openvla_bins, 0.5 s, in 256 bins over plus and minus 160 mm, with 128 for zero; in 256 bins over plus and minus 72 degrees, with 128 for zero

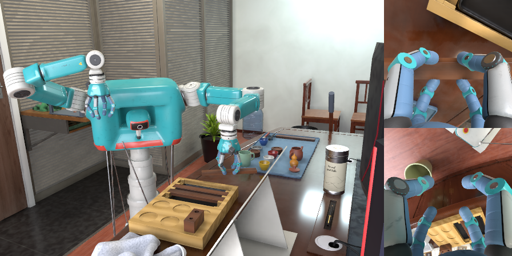R -358 -53 1313, 3 96 27, 100 -1 -8, 51, tips 0 -32 123, 32 0 123, 0 32 123, -32 0 123. L 139 157 1250, 4 96 27, -70 22 -68, 37, tips 0 25 123, 25 0 123, 0 -26 122, -26 0 122. Base. Camera 564, -3 -96 -26

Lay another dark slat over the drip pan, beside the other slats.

128 128 128 128 128 128 103 128 128 128 128 128 128 128 128 128 128 128 128 60 145 96 129 166 138 44 128 128 128 129 128 128 128 128 128 128 128 128 128 128 128
